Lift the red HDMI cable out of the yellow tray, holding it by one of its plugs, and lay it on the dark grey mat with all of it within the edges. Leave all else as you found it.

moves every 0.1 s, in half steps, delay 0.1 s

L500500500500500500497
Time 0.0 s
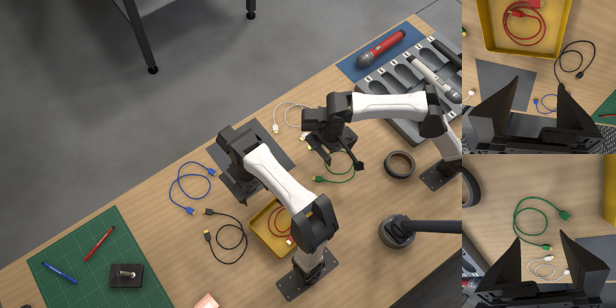C565 R571789376502600499418501443075 L506775344501600500417501444075

L507500497500506500500
L519502494500514500491
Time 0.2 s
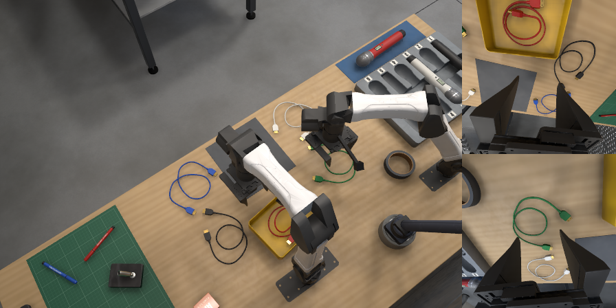C565 R571789376502600499418501443075 L506775344501600500417501444072

L539504485502528499500
L559504480504544500491
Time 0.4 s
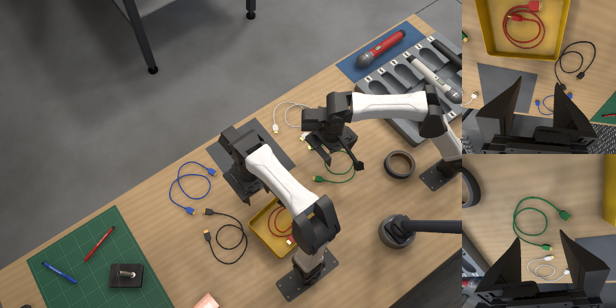C565 R571789376502600499418501443075 L509776343502600499414501449063

L569506478504556500500
L567512479504562500490
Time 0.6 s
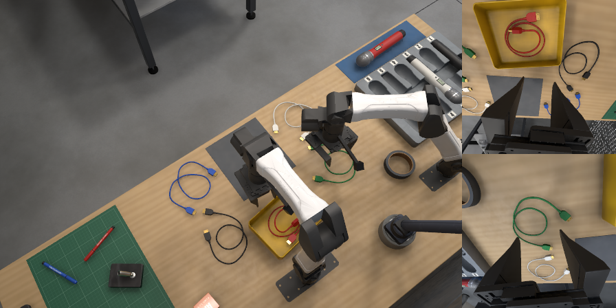C565 R571789376502600499418501443075 L517776340501600500407501463054

L563518480504566500500
L559524480504566500491
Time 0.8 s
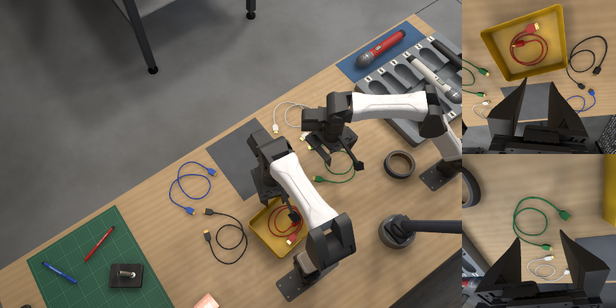C565 R571789376502600499418501443075 L522777339502600501401502485044

L553528485504564500500
L548534485504564500500
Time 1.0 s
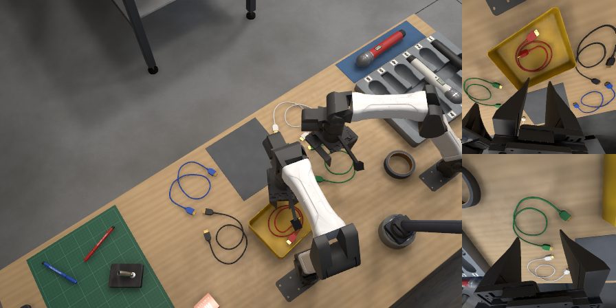C565 R571789376502600499418501443075 L527780337502600502400502508035

L539540489504566500500
L532544488504566500500
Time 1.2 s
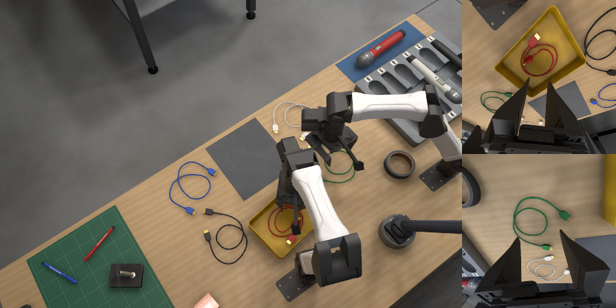C565 R571789376502600499418501443075 L532783335503600503404502529035

L525548491504564500500
L519550494505562498500
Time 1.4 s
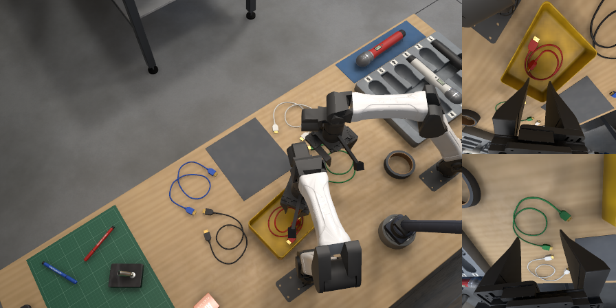C565 R571789376502600499418501443075 L535788334503600503414501550035

L513544499504552498500
L506534499504538498500
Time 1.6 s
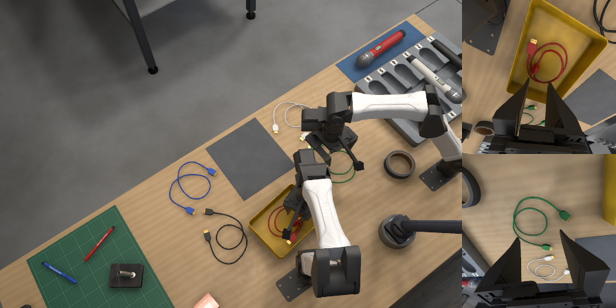C565 R571789376502600499418501443075 L536792334504600504425501567035

L504520500502522499500
hold
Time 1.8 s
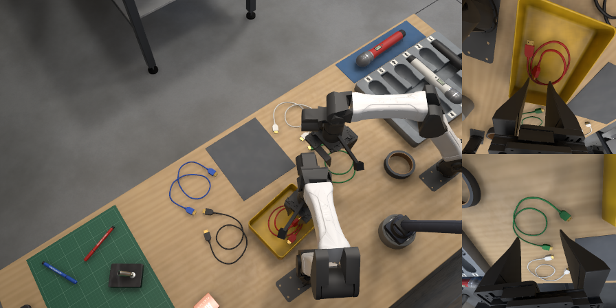C565 R571789376502600499418501443075 L537795334505600504433500574035

hold
L503504501502502499497
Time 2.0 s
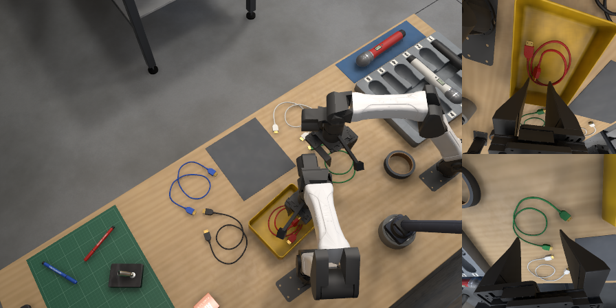C565 R571789376502600499418501443075 L537796334505600504435500576035

L505510502502504499500
L512520501501506497500
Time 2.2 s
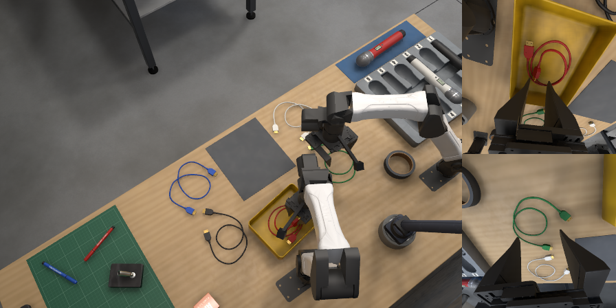C565 R571789376502600499418501443075 L537796334505600504435500576032

L512532501501510497500
L511540500501512497500
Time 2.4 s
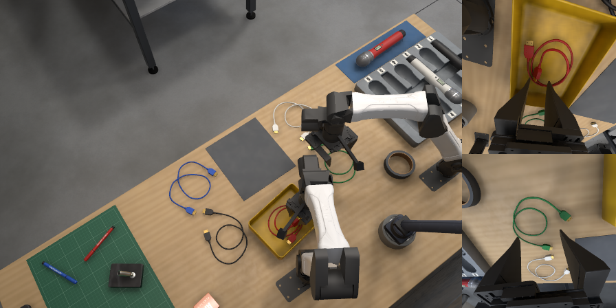C565 R571789376502600499418501443075 L538798334506600504437500577032

L507542501499510498500
L505542502499508498497
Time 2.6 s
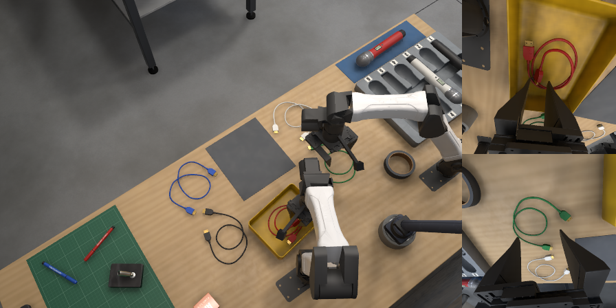C565 R571789376502600499418501443075 L539802334506600505440500580032

L504538500499508498497
L504532498
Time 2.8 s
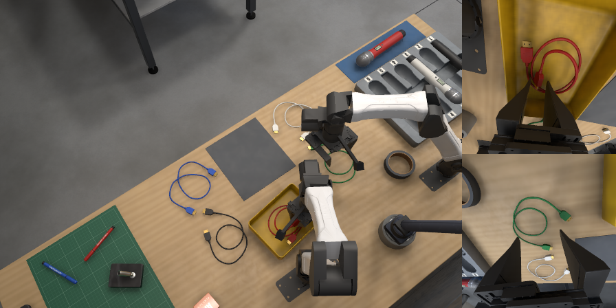C565 R571789376502600499418501443075 L539806334507600504441501581029

L502520499
hold
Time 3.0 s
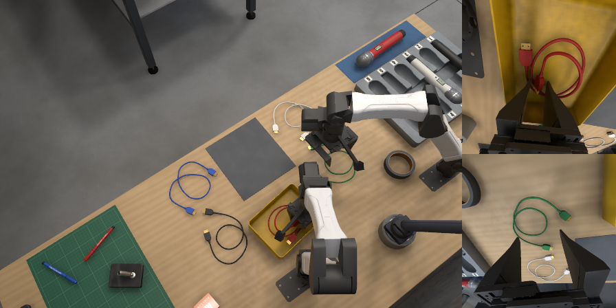C565 R571789376502600499418501443075 L539809334507600504442501582029

hold
L504502498499504498471
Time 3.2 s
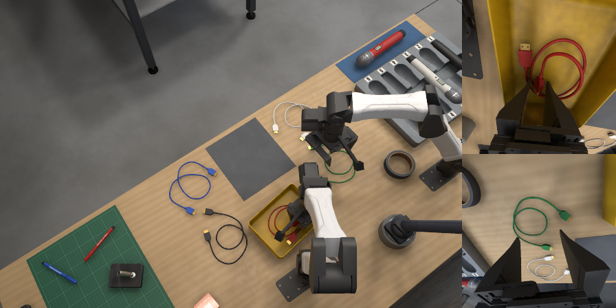C565 R571789376502600499418501443075 L539809334507600504442501582029

hold
hold
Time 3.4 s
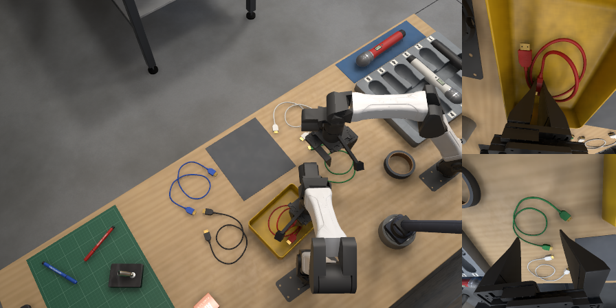C565 R571789376502600499418501443075 L539809334507600504443501582009

hold
L502502499
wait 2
L503486501502500499500
L500466504504500500500
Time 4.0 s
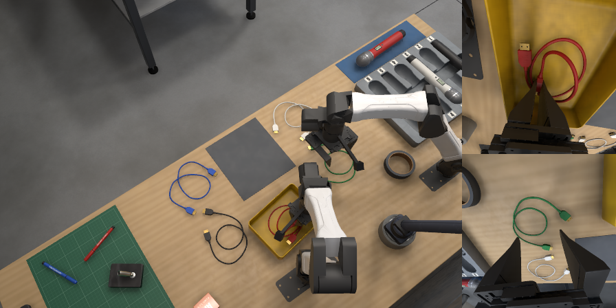C565 R571789376502600499418501443075 L539809334507600504443501582009

L498436510518498501500
L498412514530498504500
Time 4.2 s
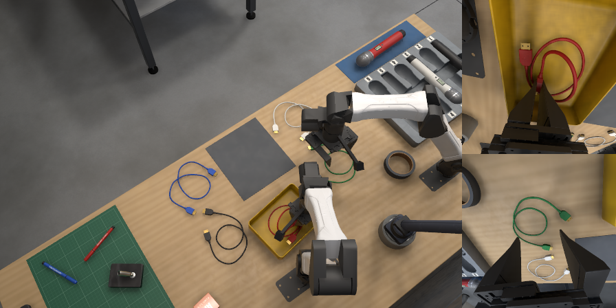C565 R571789376502600499418501443075 L539805334507600506443499582009

L497396517539496504500
L494392516539492504500
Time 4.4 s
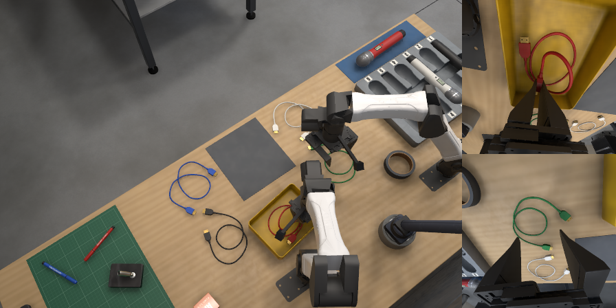C565 R571789376502600499418501443075 L539798336506599515443491581009

L492390517537490505500
L493390519537490505500
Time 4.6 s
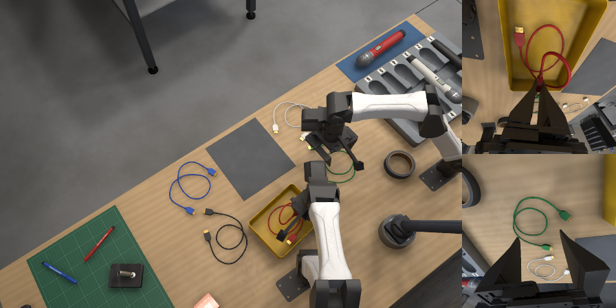C565 R571789376502600499418501443075 L538788338504596529441479578009

L492388521539490504500
L492388521541490503500
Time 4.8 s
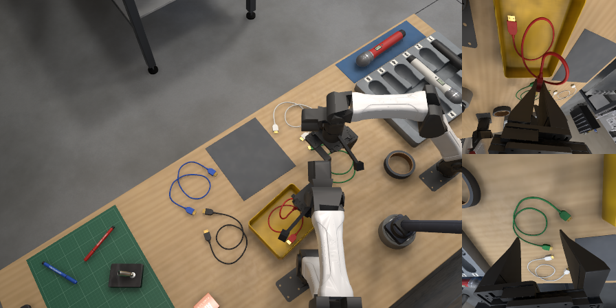C565 R571789376502600499418501443075 L537777340501591541439468572009

L491386524541492503500
L489388525541492503500
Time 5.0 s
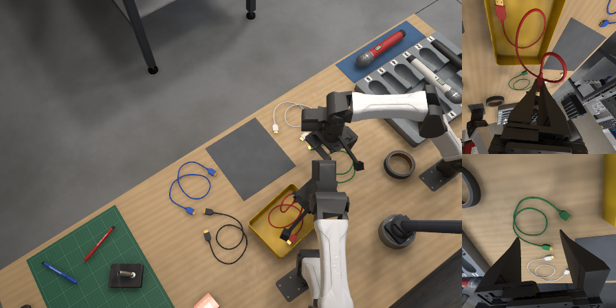C565 R571789376502600499418501443075 L536766342498585553437458565009

L487388524541490503500
L487386524541490503500
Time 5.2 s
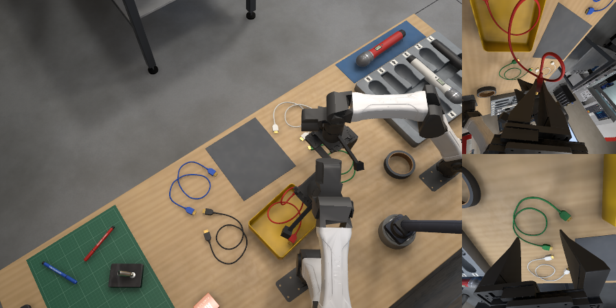C565 R571789376502600499418501443075 L535753345495575566436447555009

L488384527543492503500
L490382526543492503500
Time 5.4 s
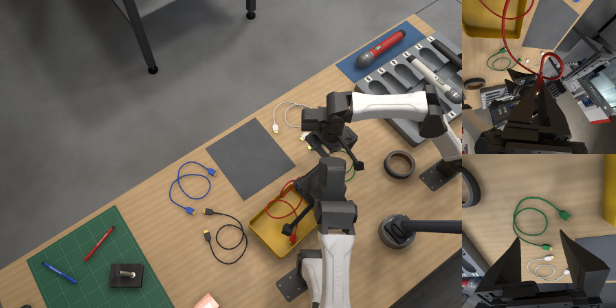C565 R571789376502600499418501443075 L534742348492566575435439546009

L490380522545492502500
L488378521545492502500
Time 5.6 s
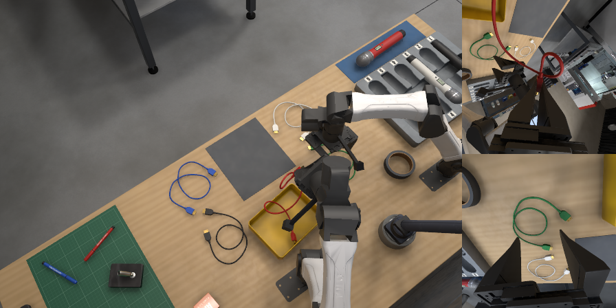C565 R571789376502600499418501443075 L533731350489555583435433535009

L488382521543492503500
L491380524543492503500
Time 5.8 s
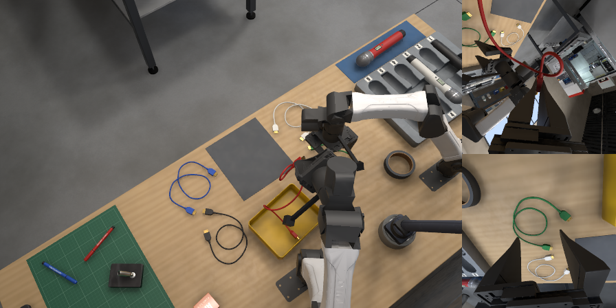C565 R571789376502600499418501443075 L532723351487545588434429526009

L489382520544492504500
L488380517544494504500
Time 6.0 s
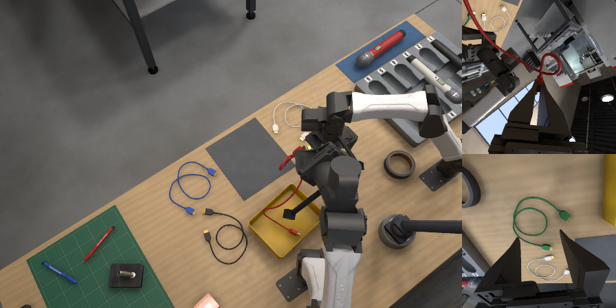C565 R571789376502600499418501443075 L531712354484533593435426515009

L481380515543492507500
L473378519544492509500
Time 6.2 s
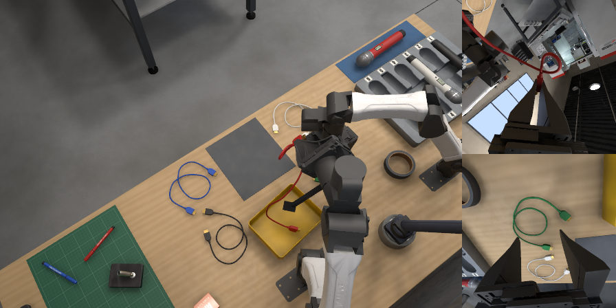C565 R571789376502600499418501443075 L529698356481516597436423500009

L462384528542488510500
L451388537538484511500
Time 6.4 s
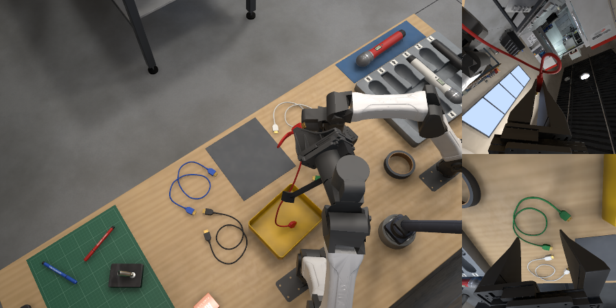C565 R571789376502600499418501443075 L527690357479505598438422491009

L442402550534484511500
L430416558529482511500
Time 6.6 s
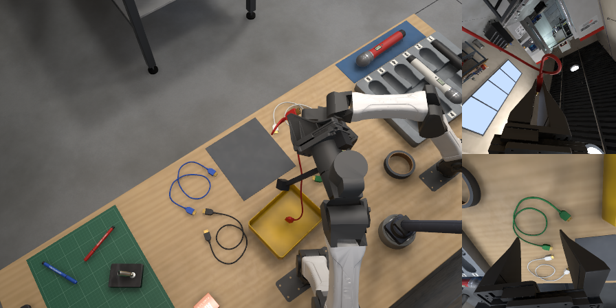C565 R571789376502600499418501443075 L521677362473490596443422475009

L421432564524482509500
L416446566519482507500
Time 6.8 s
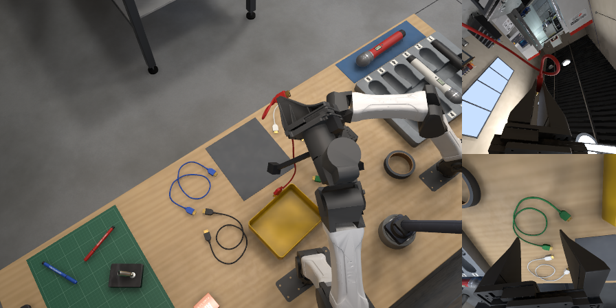C565 R571789376502600499418501443075 L516672367469483594446422468009

L413466570511484504500
L417478564506486504500
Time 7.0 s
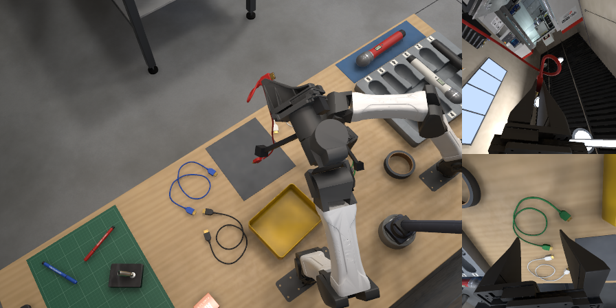C565 R571789376502600499418501443075 L508667374464477590450423460009

L436482548506490504500
L459484531505494502500
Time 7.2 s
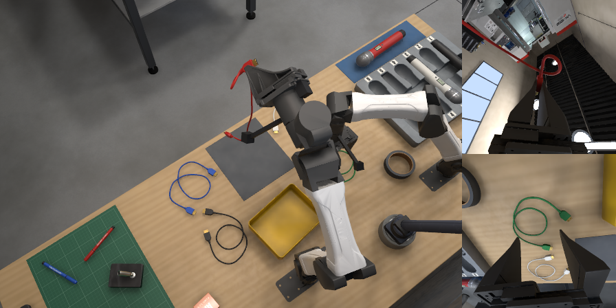C565 R571789376502600499418501443075 L499666381460476588452423457009

L480484514
hold
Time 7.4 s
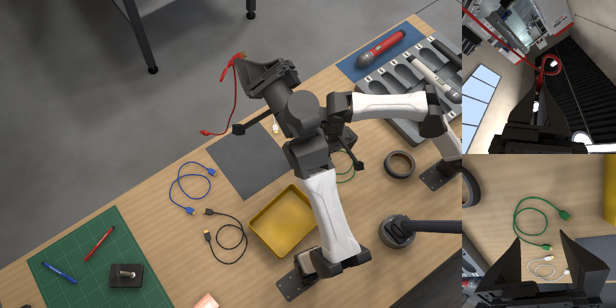C565 R571789376502600499418501443075 L495666385457476587453423456009

hold
hold
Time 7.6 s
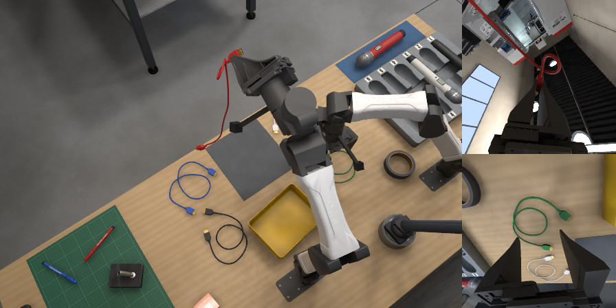C565 R571789376502600499418501443075 L494665385457475587454423455009

hold
hold
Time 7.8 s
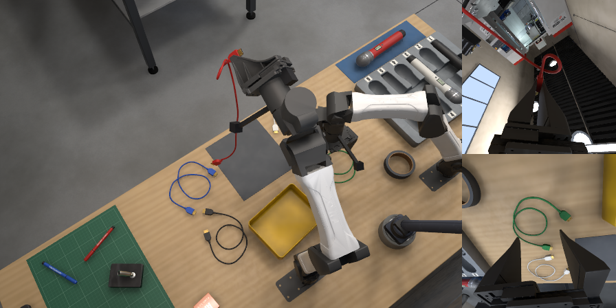C565 R571789376502600499418501443075 L494665385457475587454423455009

hold
hold
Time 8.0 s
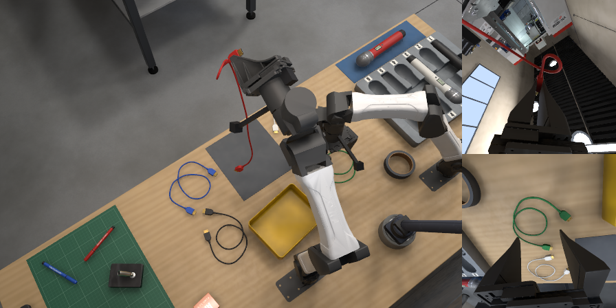C565 R571789376502600499418501443075 L494665385457475587454423455009

hold
hold
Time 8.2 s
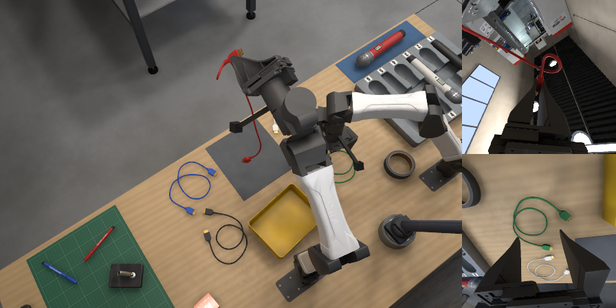C565 R571789376502600499418501443075 L494665385457475587454423455009

hold
hold
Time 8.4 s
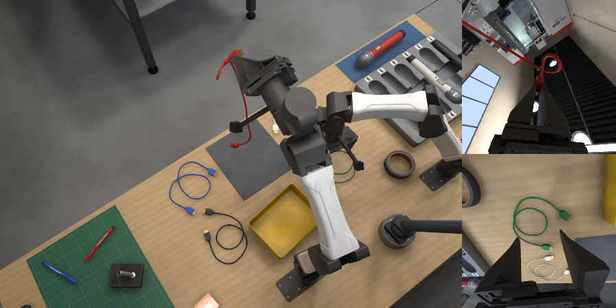C565 R571789376502600499418501443075 L494665385457475587454423455009

hold
hold
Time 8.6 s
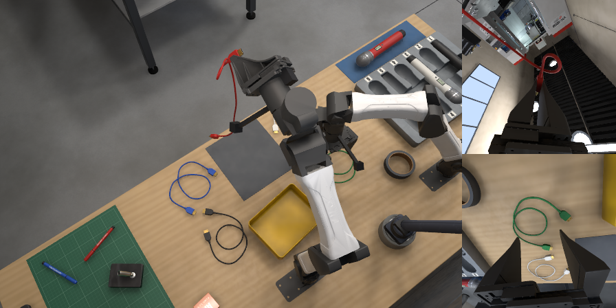C565 R571789376502600499418501443075 L494665385457475587454423455009

hold
hold
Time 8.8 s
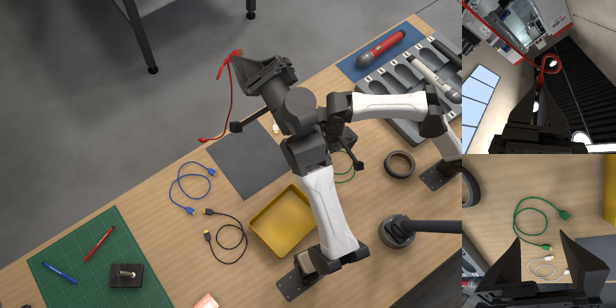C565 R571789376502600499418501443075 L494665385457475587454423455009

hold
hold
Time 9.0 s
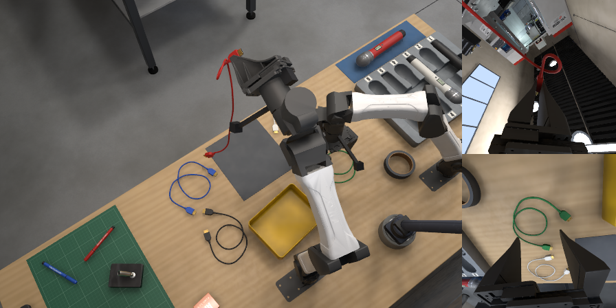C565 R571789376502600499418501443075 L494665385457475587454423455009

hold
hold
